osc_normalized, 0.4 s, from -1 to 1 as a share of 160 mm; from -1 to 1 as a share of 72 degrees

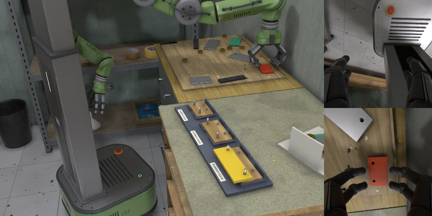R 558 -521 899, 0 0 -100, 85 -52 0, 47, tips 18 -32 131, 18 31 131, -18 31 131, -18 -32 131. L 59 189 552, -42 0 -91, 0 -100 0, 126, tips 18 74 147, 18 -74 147, -18 -74 147, -18 74 147. Base. Camera -452 -1395 1465, 44 74 -50, 84 -53 -5

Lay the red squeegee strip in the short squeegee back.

[-0.006, 0.001, -0.095, 0.000, 0.000, 0.000, 0.25, 0.000, 0.000, 0.000, 0.000, 0.000, 0.000, 0.000, 0.000, 0.000, 0.000, 0.000, 0.000, 0.000, 0.000, 0.000, 0.000, 0.000, 0.000, -1.00, 0.000, 0.000, 0.000, 0.000, 0.000, 0.000, 0.000, 0.000, 0.000, 0.000, 0.000, 0.000, 0.000, 0.000, 0.000]
